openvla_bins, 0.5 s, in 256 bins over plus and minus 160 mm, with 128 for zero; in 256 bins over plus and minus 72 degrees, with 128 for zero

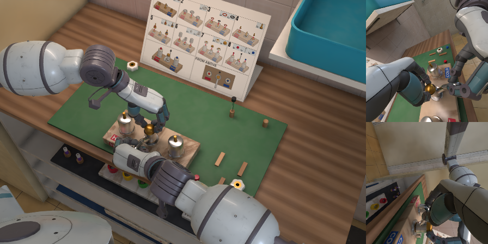R -132 77 1109, 4 -23 97, -96 -27 -2, 7, tips 22 44 153, 29 73 155, 6 68 152. L -98 9 1157, 2 60 80, -100 -3 5, 13, tips 16 -40 152, 32 -78 155, 9 -69 152. Base. Camera 1043, -1 -60 -80

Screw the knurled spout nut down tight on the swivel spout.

135 129 126 128 122 120 0 128 125 129 128 129 129 129 128 129 128 128 128 128 128 128 0 128 128 128 128 128 128 128 127 129 128 128 128
